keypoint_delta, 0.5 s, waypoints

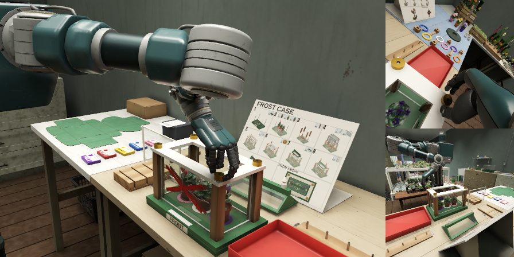R 72 349 754, 1 100 1, 69 0 -73, 32, tips 15 23 124, 24 70 126, 7 70 125, -10 40 63, -22 40 56. Base. Camera 565, 0 30 95, 100 -1 0

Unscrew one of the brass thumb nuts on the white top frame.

R498501500552500506444501494t500501500i500501500m500500500r500500502l500501502 B500500500
